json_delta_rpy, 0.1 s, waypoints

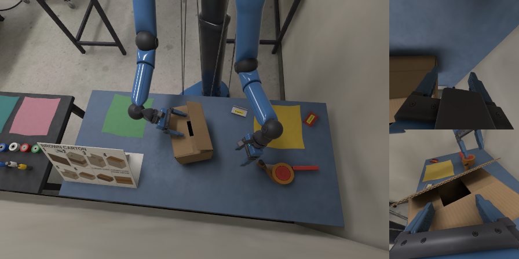R 507 136 213, -30 82 -49, 94 35 0, 94. L 517 447 194, 41 -23 -88, 79 58 22, 71. Base. Camera 755 391 1067, -28 -21 -94, -47 88 -6

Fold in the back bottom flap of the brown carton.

{"right": {"position": {"x": 2.2, "y": 0.1, "z": -2.0}, "rotation": {"roll": -0.5, "pitch": 0.2, "yaw": 0.6}}, "left": {"position": {"x": -4.3, "y": 51.3, "z": 6.1}, "rotation": {"roll": 3.9, "pitch": 3.6, "yaw": -0.4}, "grip": 0.71}, "base": {"forward": 0.3, "left": -0.2, "turn_left": 0.0}}
